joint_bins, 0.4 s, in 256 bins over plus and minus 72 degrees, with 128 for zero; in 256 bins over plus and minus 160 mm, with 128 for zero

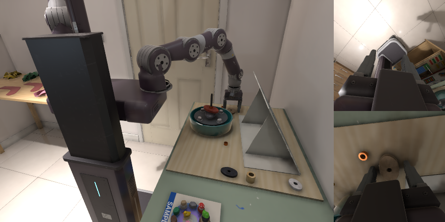R joints 39 84 -13 74 0 35 -43, 452 -509 823, 0 0 -100, 6 -100 0, 71. L joints 36 12 25 121 0 21 -1, 295 356 1006, 0 0 -100, 58 -82 0, 66. Torso joints 788. Base. Camera -603 -441 1367, 84 27 -47, 28 -96 -6

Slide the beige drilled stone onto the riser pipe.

128 128 128 127 128 129 128 51 128 128 128 128 128 128 128 178 128 128 128 128
